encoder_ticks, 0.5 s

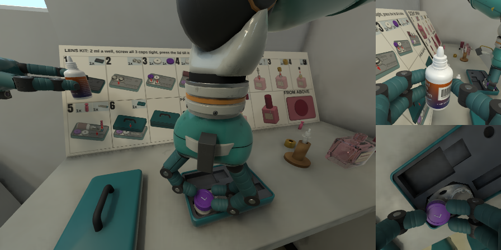R joints 98 49 -92 131 77 -74 -135, 311 -80 29, 0 0 -100, -49 -87 0, 22, tips 0 -22 130, 12 16 130, -12 18 131. L joints 107 74 -120 95 -150 -54 -42, 501 131 184, 6 -98 -18, -100 -6 -1, 26, tips 0 22 145, 12 -21 146, -12 -21 146. Torso joints 446. Base. Head -14 26. Camera 194 -23 218, 87 -22 -44, -25 -97 0
3168,2607,1007,3544,2922,1205,508,22,0,-22,130,12,16,130,-12,18,131,3260,2894,687,3126,347,1429,1568,26,0,22,145,12,-21,146,-12,-21,146,446,0,0,2048,1886,2342

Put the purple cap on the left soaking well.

3121,2603,1055,3543,2912,1163,1028,7,0,-13,126,12,9,127,-12,8,126,3261,2894,687,3126,347,1429,1569,11,0,9,141,12,-12,143,-12,-10,143,446,0,0,2048,1886,2340
